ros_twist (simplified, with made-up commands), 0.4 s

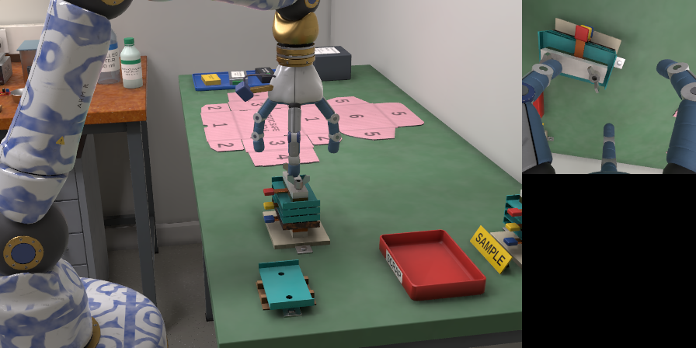R 460 194 964, 0 -1 -100, 23 97 -1, 125, tips 0 -70 146, 61 36 146, -61 35 147. Base. Camera 253 -830 1362, 13 91 -38, 99 -15 -2

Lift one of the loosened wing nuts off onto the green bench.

twist: {linear: {x: 0.039, y: -0.005, z: 0.025}, angular: {x: 0.00, y: 0.00, z: 0.00}}
gripper: {position: 0.126}
thumb: {thumb_x: 0.000, thumb_y: 0.000, thumb_z: 0.000}
index: {index_x: 0.000, index_y: 0.000, index_z: 0.000}
middle: {middle_x: 0.000, middle_y: 0.000, middle_z: 0.000}
cmd_vel: {linear: {x: 0.000, y: 0.000}, angular: {z: 0.000}}
